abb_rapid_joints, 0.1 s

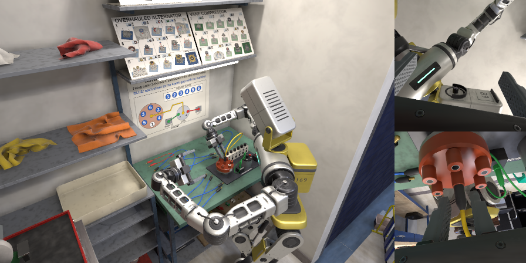R joints 43 86 -55 112 -59 96 67, 246 -319 134, -48 46 -75, -69 -73 0, 27. L joints 82 33 -76 77 -16 92 -130, 388 37 345, -69 -71 -13, 41 -53 74, 110. Torso joints 410. Base. Camera 342 911 1043, 4 -86 -52, -100 -5 -1
T_ROB_R: MoveAbsJ [42.8,86.2,-55.2,112.1,-58.8,95.7,67.2], vmax, fine, tool0;
T_ROB_R: g_MoveTo 26.5;
T_ROB_L: MoveAbsJ [82.2,32.8,-75.8,77.4,-15.7,91.8,-130.4], vmax, fine, tool0;
T_ROB_L: g_MoveTo 110.0;
Set_torso [410.0];
Set_base [0.0,0.0,0.0];

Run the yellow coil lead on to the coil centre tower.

T_ROB_R: MoveAbsJ [45.8,85.3,-52.4,108.4,-57.1,101.9,67.7], vmax, fine, tool0;
T_ROB_R: g_MoveTo 32.5;
Set_base [-0.1,0.1,0.0];
